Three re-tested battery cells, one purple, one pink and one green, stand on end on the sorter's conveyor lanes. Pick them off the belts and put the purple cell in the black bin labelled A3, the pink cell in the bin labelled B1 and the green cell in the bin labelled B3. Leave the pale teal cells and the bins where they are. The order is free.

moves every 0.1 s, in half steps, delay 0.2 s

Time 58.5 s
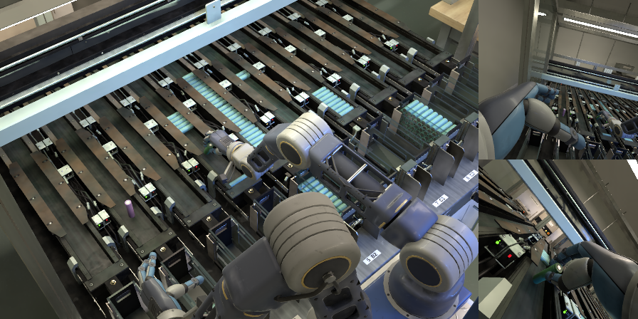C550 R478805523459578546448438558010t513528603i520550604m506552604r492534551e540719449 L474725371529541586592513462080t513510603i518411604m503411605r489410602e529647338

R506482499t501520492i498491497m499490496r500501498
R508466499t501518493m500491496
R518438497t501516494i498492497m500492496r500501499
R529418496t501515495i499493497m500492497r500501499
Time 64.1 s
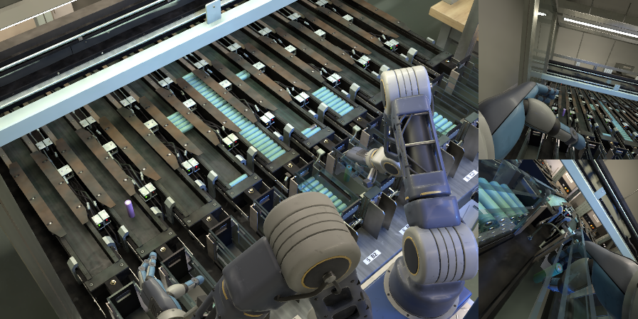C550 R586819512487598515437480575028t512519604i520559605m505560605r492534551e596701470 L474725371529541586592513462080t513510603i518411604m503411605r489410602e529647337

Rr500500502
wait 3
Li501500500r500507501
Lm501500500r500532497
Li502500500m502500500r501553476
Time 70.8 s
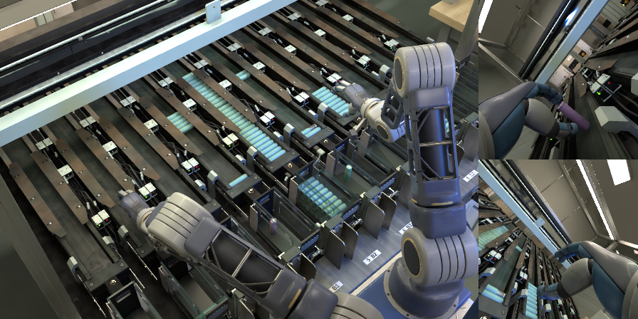C550 R574761526471579555464438570060t512503604i520575605m505576605r492534555e593669448 L424805465457580543556560444050t513492604i520429605m505430606r491467555e476715389

Lt500493500i500506500m500506500
Lt500487500i500512500m500512500
Lt500487500i500512500m500512500
Lt500489500i500512500m500513500
Lt500490500i500508500m500506500
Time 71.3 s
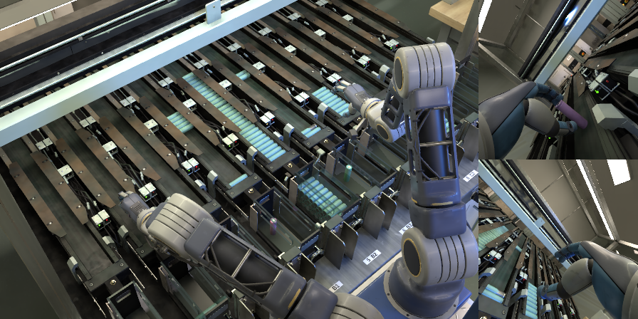C550 R574761526471579555464438570060t512503604i520575605m505576605r492534555e593669448 L424805465457580543556560444033t513484605i520437605m505438606r491467555e476716389

Lt500497500i500506500m500506500
Lt500501499i500501499m500502499
Lt501488496i499507498m500508497r500499499
Lt503475490i498512496m499512494r500500498
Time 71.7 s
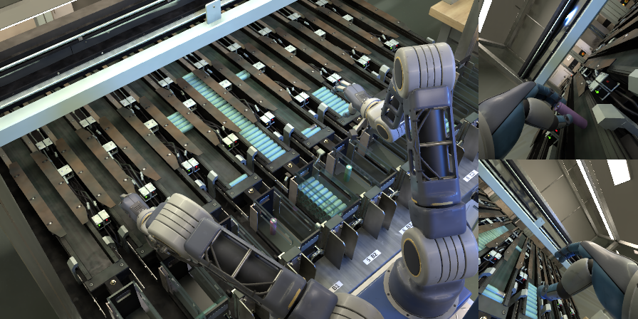C550 R574761526471579555464438570060t512503604i520575605m505576605r492534555e593669448 L424805465457580543556560444017t513476605i520446606m505447606r491467555e476715389

Lt504467484i498516494m499515492r500500497
hold
Li497517493m500514493r500500498
Lt503473487m500512494r500500498
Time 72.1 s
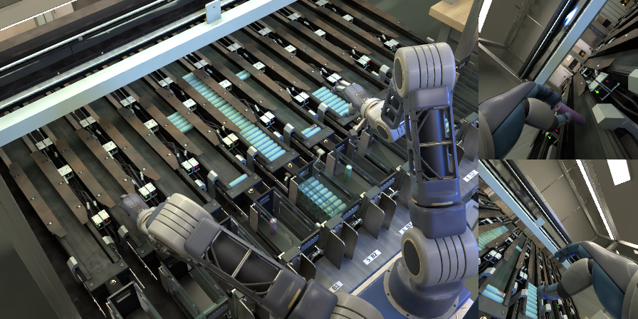C550 R574761526471579555464438570060t512503604i520575605m505576605r492534555e593669448 L424805465457580543556560444010t513472603i520448605m504451604r491466553e476716389

Lt502475489i497516494m500511495r500500498
Lt501481493i499512496m500508497r500499498
L501494498t500488496i500508498m500504499r500499498
L504480498t499490497i500507498m500503499r500499498
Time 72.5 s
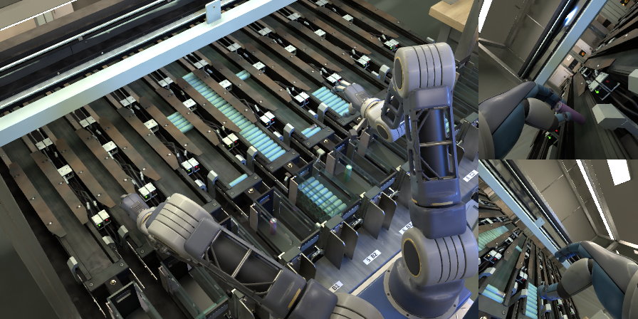C550 R574761526471579555464438570060t512503604i520575605m505576605r492534555e593669448 L424805465457580543556560444010t514472603i519448605m505451604r491466550e476716389

L508462496t499491497i499506498m500502499r500499498
L516434493t499492498
L527414489498502499500t500492498r500499499
L551418483494502495500t501489497i499506498m500504499r500499499
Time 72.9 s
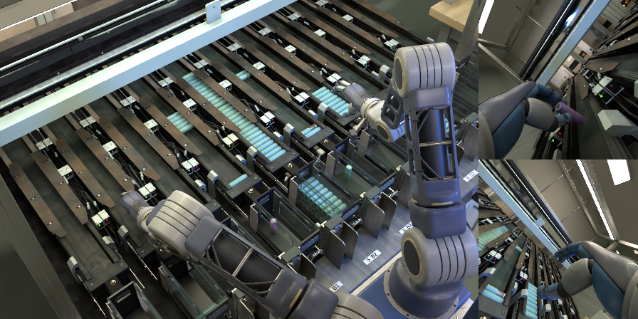C550 R574761526471579555464438570060t512503604i520575605m505576605r492534555e593669448 L426800465457580543556560444012t512474604i520448605m505450605r491465548e478708388

L573434475492502491500t502487496i499506498
L588456472491504490500t502486495i499507498m500505498
L597474468489504491500t502485495i498508498e537438489
L601484467488504490500t502484494i498509497m499506497e538446492
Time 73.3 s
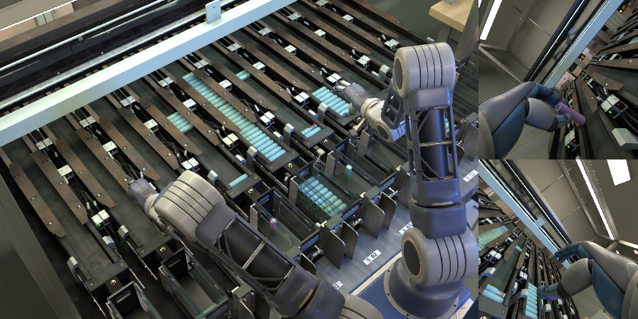C550 R574761526471579555464438570060t512503604i520575605m505576605r492534555e593669448 L438784461461583540558555440012t512474604i520448605m505450605r491464547e486688385

L599486465488502490500e541450495
L598488467489502488500e544452497
L598488467489504488500e547454500
L601486467488504490500i498510496e548454498
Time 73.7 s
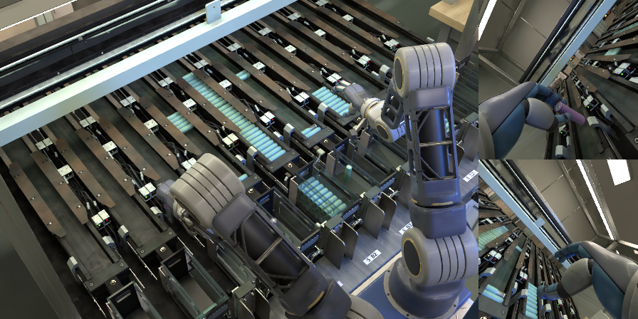C550 R574761526471579555464438570060t512503604i520575605m505576605r492534555e593669448 L460781453469589533560545434011t513473604i520448605m504451605r491464547e495677383

L601486467486504488500
L598488467486504488500
L595492467488504490500
L583504473491502490500t502482493i498511496m501507497
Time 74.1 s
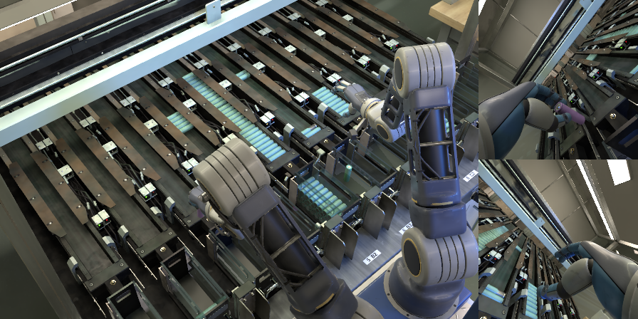C550 R574761526471579555464438570060t512503604i520575605m505576605r492534555e593669448 L483778446478594525562533429011t513473604i520448605m504451605r491464547e506667383

L563516480494502492500
L534518487495502496500
L514516493t502485495i499509497m500505498
L505510497t501489497i499508498m499503499
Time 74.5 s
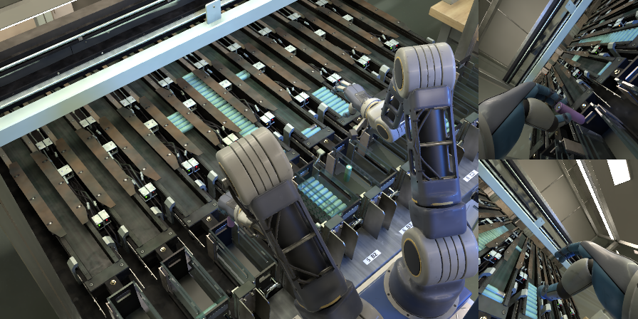C550 R574761526471579555464438570060t512503604i520575605m505576605r492534555e593669448 L499781441484597519562525425011t513473604i520448605m506451605r491464547e511665385

L503506497i499507498
L501502498t501489497
Lt501490497m500503499
Lt501491497i499506498m501502499
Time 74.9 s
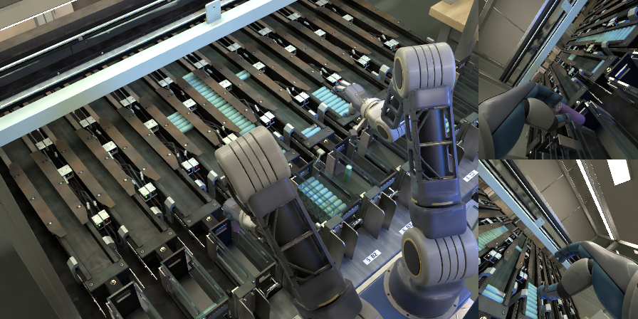C550 R574761526471579555464438570060t512503604i520575605m505576605r492534555e593669448 L500783440485597519562524425011t512473604i520448605m505450605r491464547e510667387

hold
L500500497
L501512496t502489497i498507498m500503499
L504528493498498499500t502488496m500504498
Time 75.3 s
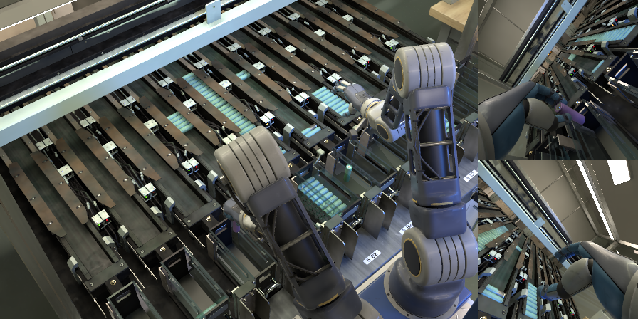C550 R574761526471579555464438570060t512503604i520575605m505576605r492534555e593669448 L500783440485597519562524425012t512474604i520448605m505450605r491464547e510667387

L506544492i498508497
L505558494498500499500
L502568494e457570539
L501574496e457580539
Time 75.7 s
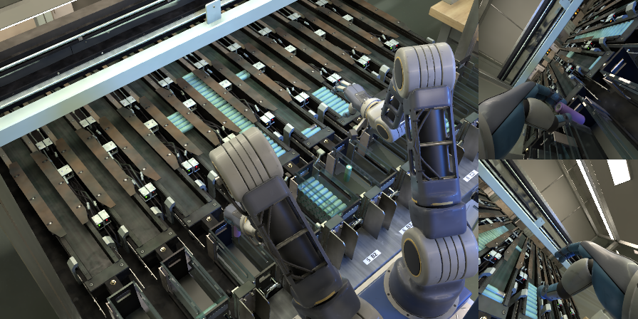C550 R574761526471579555464438570060t512503604i520575605m505576605r492534555e593669448 L501791439485597518563523425011t513474604i520448605m506450605r491464547e505676394

L501576498t502486496e464584540
L501576498t502486495
L501568498
L501558498i499509497
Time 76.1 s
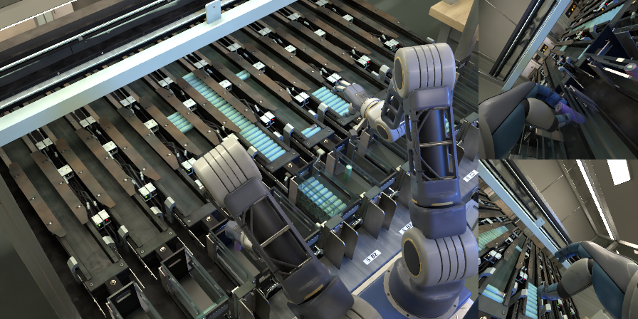C550 R574761526471579555464438570060t512503604i520575605m505576605r492534555e593669448 L501808439485597517563523425011t513473604i520448605m506451605r491464547e497694402

L501538498
L500522497t501490497i499507498
Lt500497499i499502499m500501499
L501502498t500501500i499499500m500499500
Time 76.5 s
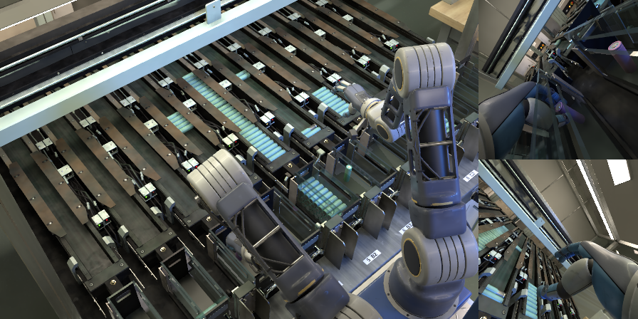C550 R574761526471579555464438570060t512503604i520575605m505576605r492534555e593669448 L501819439485597517563523425011t513473604i521448605m506450605r491464547e494704406

Lt500503500i499497500m500497500
L501498498t500505500i500495500m500495500
Lt500507500i500493500m500491500r500501504
Lt500504500i500496500
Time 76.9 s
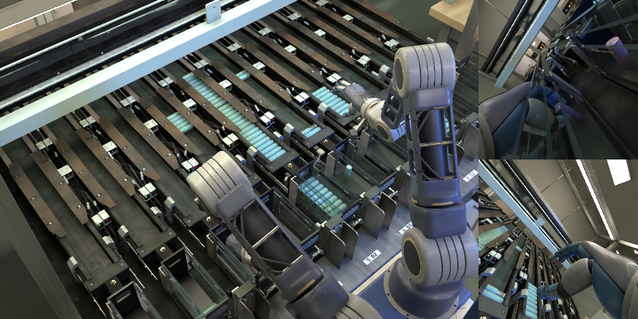C550 R574761526471579555464438570060t512503604i520575605m505576605r492534555e593669448 L501820439485597517563523425016t513476604i520446605m506448605r491464547e494704406

Lr500501504
Lr500501504
Lt500500501m500500501r500501504
Lr500501503
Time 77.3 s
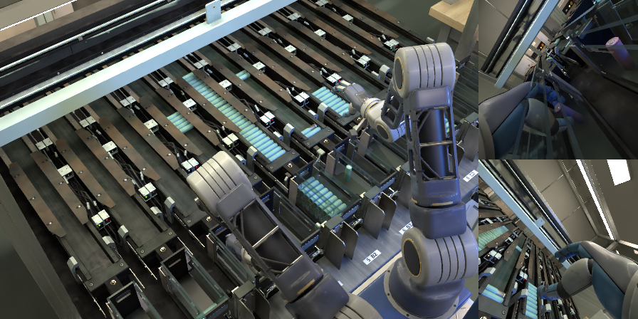C550 R574761526471579555464438570060t512503604i520575605m505576605r492534555e593669448 L501820439485597517563523425028t513481604i520441605m506440605r491465551e494704406

Lr500500502
hold
L501496498t500503500i500497501m500497500
L501484498
L501466498i500497500
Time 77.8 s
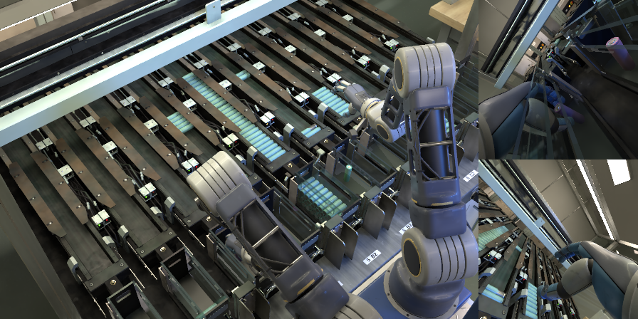C550 R574761526471579555464438570060t512503604i520575605m505576605r492534555e593669448 L501820439485597517563523425028t513481605i520441605m506440606r491466555e495704406

L500442497
L500420497e519418464
L501410498e527408455
L501408498e537406453
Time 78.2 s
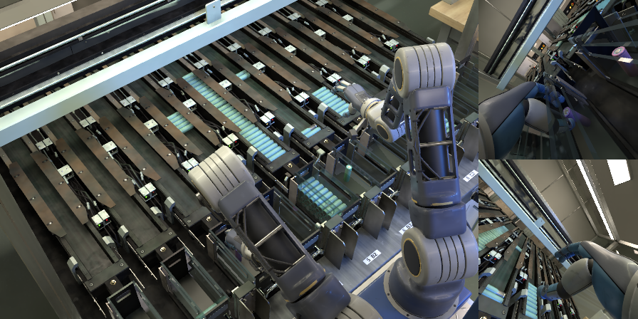C550 R574761526471579555464438570060t512503604i520575605m505576605r492534555e593669448 L501810439485597517563523425034t512484605i520437605m506437606r491466555e498691401

L499406502503500503500e544412451
L494406508508498506500t500506500i500495500m500495500e545422449
L487410515512500510500t500513500i500487500m500487500e541436454
L482412522517500514500t500512500e536448460
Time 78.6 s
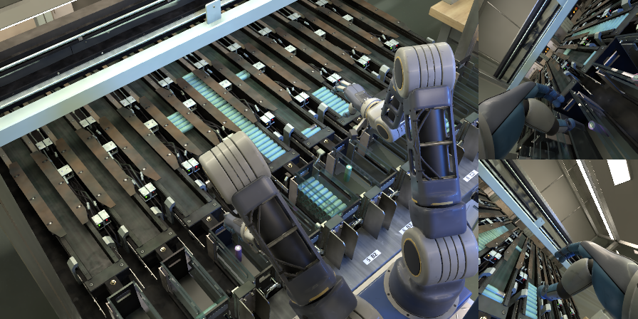C550 R574761526471579555464438570060t512503604i520575605m505576605r492534555e593669448 L500790440484597519562525426034t512484605i520437605m506437606r491466555e507672390

L478418526522500518500
L476428529525500520500
L475438526525500520500
L478448523522500518500
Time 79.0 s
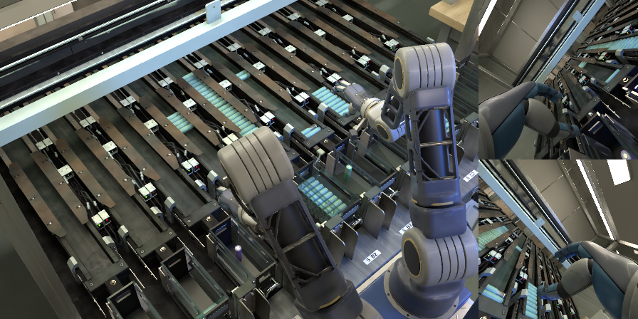C550 R574761526471579555464438570060t512503604i520575605m505576605r492534555e593669448 L495771446473591532558542431059t512496605i520425605m506425606r491466555e513664384

L486462517515500513500
L492476509509500508500
L497488503
hold
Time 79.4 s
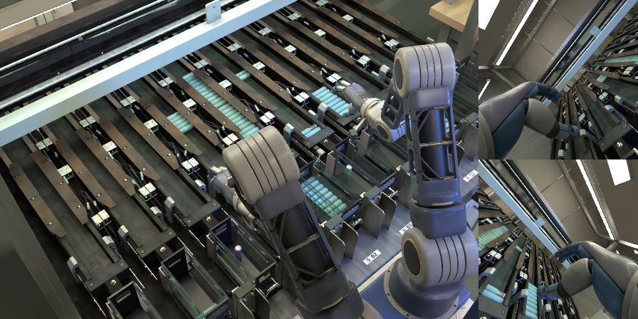C550 R574761526471579555464438570060t512503604i520575605m505576605r492534555e593669448 L491761451463582544553557437060t512497605i520424605m506424606r491466555e514663383

hold
hold
hold
hold
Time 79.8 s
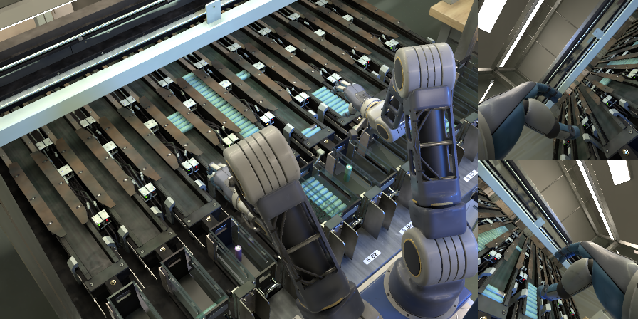C550 R574761526471579555464438570060t512503604i520575605m505576605r492534555e593669448 L491760451462581545552558438060t512497605i520424605m506424606r491466555e514663383

hold
hold
hold
hold
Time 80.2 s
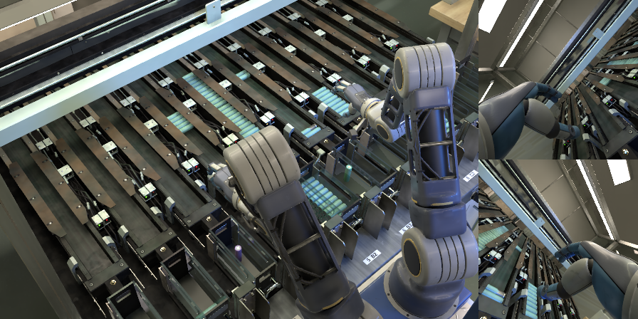C550 R574761526471579555464438570060t512503604i520575605m505576605r492534555e593669448 L491760451462581545552558438060t512497605i520424605m506424606r491466555e514663383

hold
hold
hold
hold
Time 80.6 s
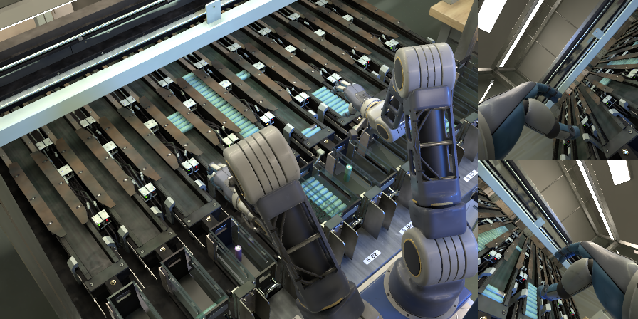C550 R574761526471579555464438570060t512503604i520575605m505576605r492534555e593669448 L491760451462581545552558438060t512497605i520424605m506424606r491466555e514663383

done
